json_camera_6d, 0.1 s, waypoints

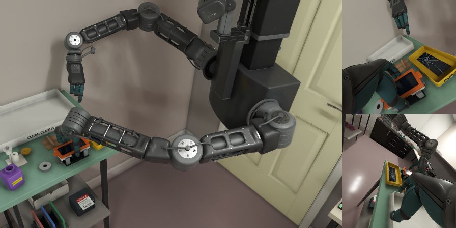R -394 -80 1359, -20 79 57, 32 61 -72, 39, tips 15 10 124, 15 84 126, 6 44 74, -10 40 66. L -370 120 1185, -8 78 62, 67 50 -54, 70, tips 15 -3 124, 24 -88 126, 7 -88 125, -10 -42 59. Base. Camera 907, 9 -78 -62
{"right": {"position": [-0.394, -0.080, 1.359], "rotation": [0.924, -0.038, 0.381, 0.324, 0.609, -0.724], "gripper": 0.039, "thumb": [0.015, 0.010, 0.124], "index": [0.015, 0.084, 0.126], "middle": [0.006, 0.044, 0.074], "ring": [-0.010, 0.040, 0.066]}, "left": {"position": [-0.370, 0.120, 1.185], "rotation": [0.736, -0.375, 0.563, 0.672, 0.501, -0.545], "gripper": 0.070, "thumb": [0.015, -0.003, 0.124], "index": [0.024, -0.088, 0.126], "middle": [0.007, -0.088, 0.125], "ring": [-0.010, -0.042, 0.059]}, "base": [0.000, 0.000, 0.000]}

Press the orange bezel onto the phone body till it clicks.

{"right": {"position": [-0.394, -0.080, 1.359], "rotation": [0.922, -0.033, 0.386, 0.324, 0.610, -0.723], "gripper": 0.040, "thumb": [0.015, 0.010, 0.124], "index": [0.015, 0.084, 0.126], "middle": [0.006, 0.044, 0.074], "ring": [-0.010, 0.041, 0.066]}, "left": {"position": [-0.370, 0.119, 1.184], "rotation": [0.739, -0.361, 0.569, 0.668, 0.507, -0.546], "gripper": 0.069, "thumb": [0.015, -0.005, 0.124], "index": [0.024, -0.089, 0.126], "middle": [0.007, -0.089, 0.125], "ring": [-0.010, -0.041, 0.064]}, "base": [0.000, 0.000, 0.000]}
